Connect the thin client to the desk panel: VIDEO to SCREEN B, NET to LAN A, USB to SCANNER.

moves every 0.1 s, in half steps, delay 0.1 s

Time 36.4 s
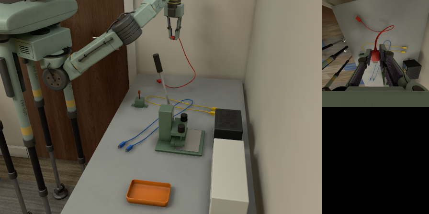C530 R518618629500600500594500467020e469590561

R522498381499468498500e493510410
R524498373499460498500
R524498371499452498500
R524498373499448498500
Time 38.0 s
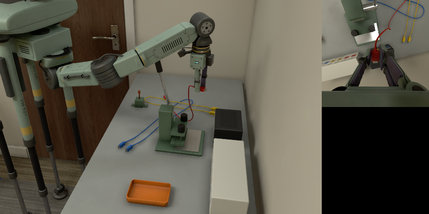C530 R539638526501600508537492593020e457610507

R507624465502470499500e488560466
R507626479502480499500
R508622491500490500500
R509614495
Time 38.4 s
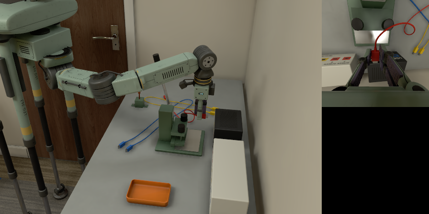C530 R541665520499600509518491598020e454622500

R510586499499500498500
R510556499
R510530497
R510514497
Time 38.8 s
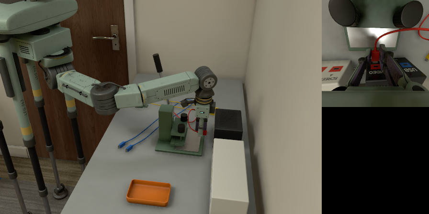C530 R543682519500600509517491598020e454631498

hold
R502500499
hold
hold
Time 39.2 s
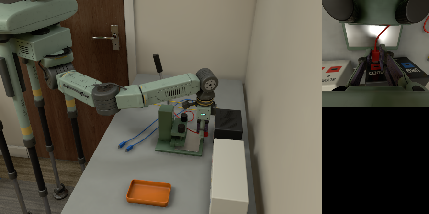C530 R544683519500600509517491598020e455632499

hold
hold
R502500501498500501500
R505498505496500499500
R509498504
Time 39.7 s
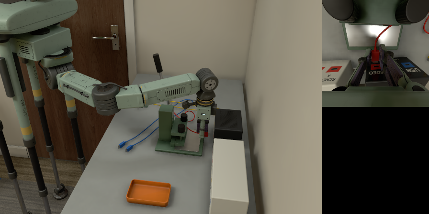C530 R544683519500600508517492598020e455632499

R511500501
R510500499
R510500499499500498500
R510500497
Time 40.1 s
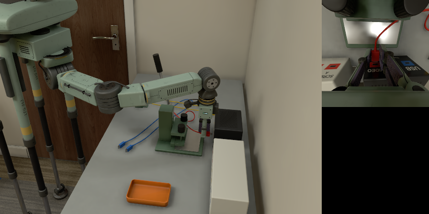C530 R546683519500600507517493598020e457632501

R510500497
R512500499
R514500498
R514500498
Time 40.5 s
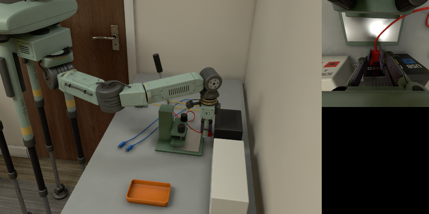C530 R548683519501600507517493598020e459632502

R516500498
R520500496
R522500496499500496500
R516500498
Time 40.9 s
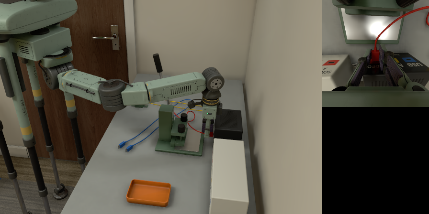C530 R550683519500600507517493598020e461632504

R512500499
R508500500
R504500501
R500500500
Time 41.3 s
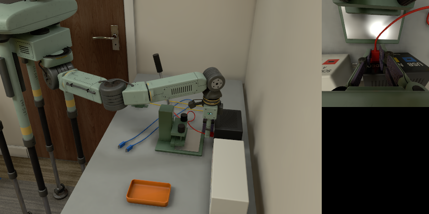C530 R550683519499600507517494598020e461631505

R498500501
R496498501
hold
hold
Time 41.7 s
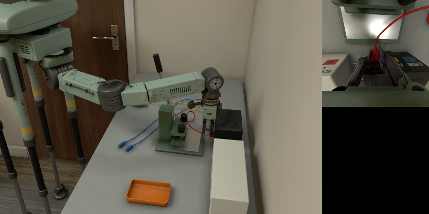C530 R550683519501600506517493598020e460632503

R500498500500500500500
hold
hold
hold
R500500500
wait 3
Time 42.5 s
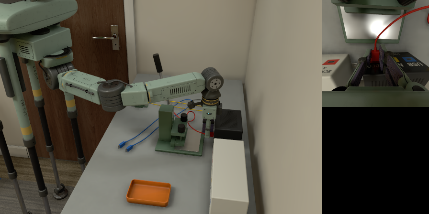C530 R550683519501600506517493598020e460632503

R500500500500500500510
hold
hold
hold
hold
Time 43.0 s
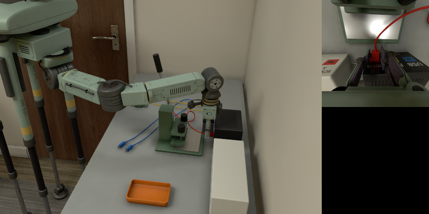C530 R550683519501600506517493598031e460632503

R498492501
R496482501500500500510
R494452502
R496418501
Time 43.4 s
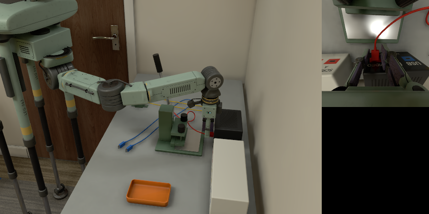C530 R549681519501600506517493598031e459631503

R497386503500510500500
R493372506501528502500
R489376513499552502500
R488392522498574501500
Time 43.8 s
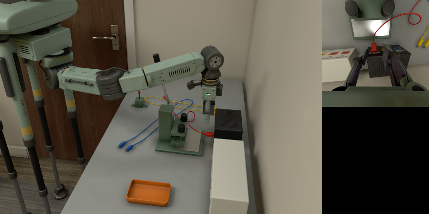C530 R548658519502600506527493596041e460619506

R485406529498586501500
R483416534499590502500
R481430537499590502500
R480438541499592502500
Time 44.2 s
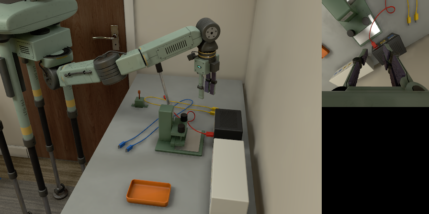C530 R545637525504600503576495565041e458607510

R480444545501592502500
R479450550501590502500
R477458558501590504500
R477468565501590504500
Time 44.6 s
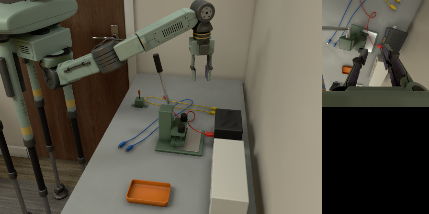C530 R540625535504600500600496502041e457598515

R476476569501590502500
R476482576501590502500
R475488582502588501500
R474492591502584501500
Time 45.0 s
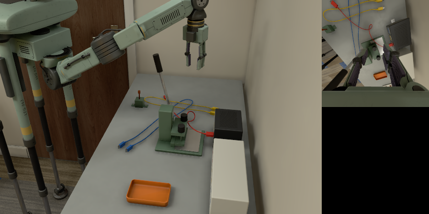C530 R535619550502600498580498440041e457592520

R475494580502568501500e507494519
R481496564502548501500e512504513
R487498541502528501500
R493500525502514501500
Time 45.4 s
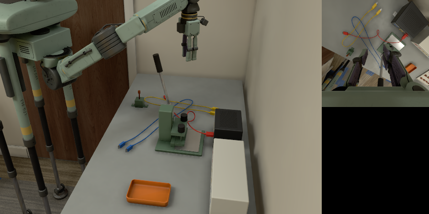C530 R530617567500600499541499409041e458590524

R497500511502506499500
R499500504
hold
R500500500500500500500
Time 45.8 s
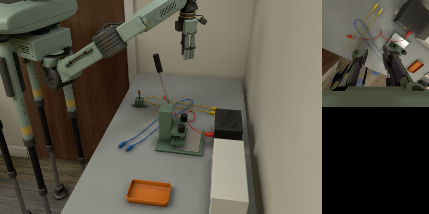C530 R529617570500600500535500406041e458589525

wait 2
B499501500
B490505500
B476511500
B464516500
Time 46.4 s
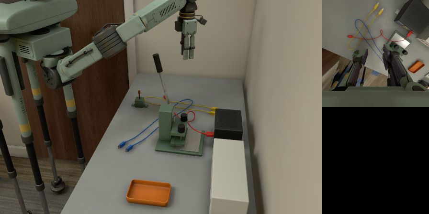C530 R528618572500600500535500406041e457589526

B460518500
B465516500
B478510500
hold
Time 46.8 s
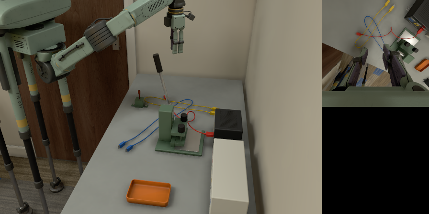C530 R517617587500600500535500406041e447589540

hold
hold
hold
hold
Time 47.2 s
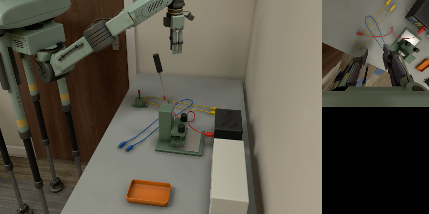C530 R517618586500600500535500406041e446589542

hold
hold
R498504509500504500500
R493512521500510500500
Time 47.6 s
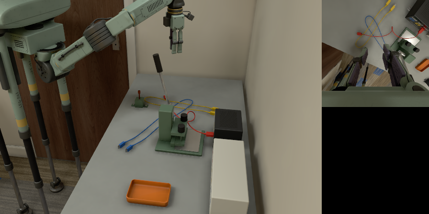C530 R517617587500600500534500406041e446589542

R486530548500526500500e515518500
R479546572500546500500e520522505
R476560584500566500500e525530507
R475568582500580500500e522526510
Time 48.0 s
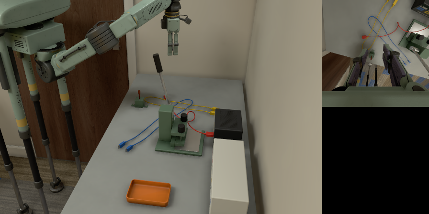C530 R514625599500600500509500400041e449592542

R481576564502584499500e520528505
R485582548502584499500e520536498
R492590529502584501500e517534493
R495596518502584501500e511532488
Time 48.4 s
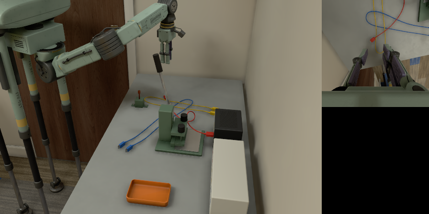C530 R510642612501600500451500413041e453598543

R498606507500586500500e513550480
R500608500500582500500e513552482
R501610498500572500500e510544485
R500604500500556500500
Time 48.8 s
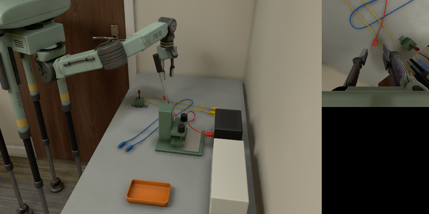C530 R510665613500600500410500457041e456608540

R498584501502532499500
R500558500502512499500
R502530499
R500516500
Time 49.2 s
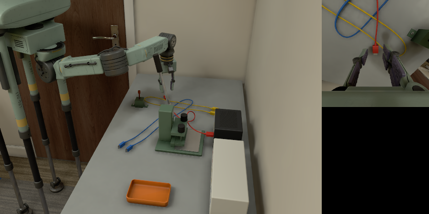C530 R510681613500600500403500477041e458614539

R500508500
R500502500
hold
hold
hold
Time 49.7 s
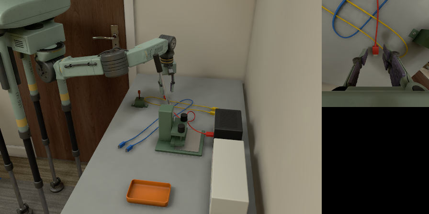C530 R510683613500600500403500477041e458616539

R501508502500500500490
R499518502
R499526502
R499528502500498500500
R499526502
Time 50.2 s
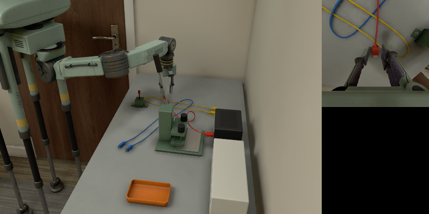C530 R509686613500600500403500477030e459617539

R499522502
R500520500
R500518500
R500512500
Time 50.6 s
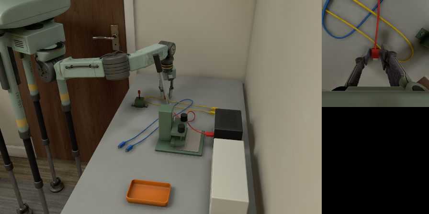C530 R509691614500600500403500476031e459619539

R500506500500500500470
hold
R501502498
hold
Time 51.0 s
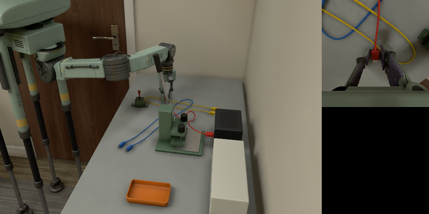C530 R509693614500600500403500476025e460620539

hold
R500500500
hold
hold
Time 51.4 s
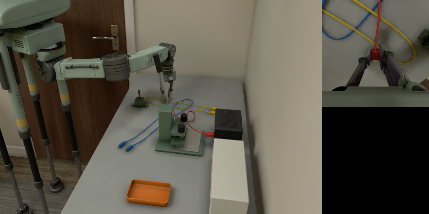C530 R509693614500600500403500476020e460620539

hold
R500490500
R500476500
R500442500500498500500
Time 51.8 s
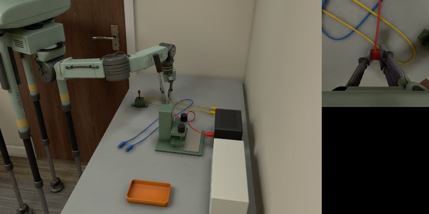C530 R509692614500600500403500476020e459620539

R499410498500490500500
R501388496500464500500
R502380493498438501500
R504386491498424501500
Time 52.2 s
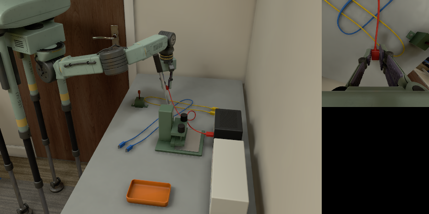C530 R509675613500600501406501465020e457612539

R506396490500418500500
R507406488500416500500e501488510
R506412486498416501500
R509414479498414501500
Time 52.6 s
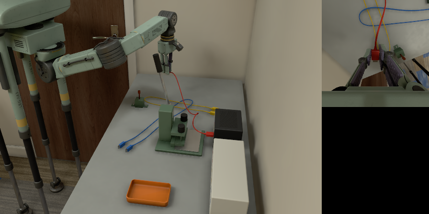C530 R510652611500600501442501419020e456606540

R509416473500414500500
R510418462500416500500
R511420449498416501500
R513426436498420501500
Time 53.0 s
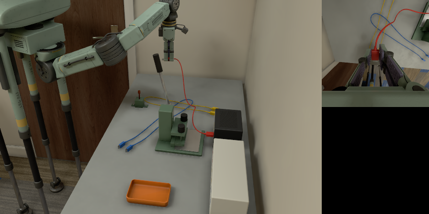C530 R512633605500600501501501400020e455603542

R513436428500430500500
R511454435500450500500
R508474454499470498500e485482490
R504484472498482499500e486482494
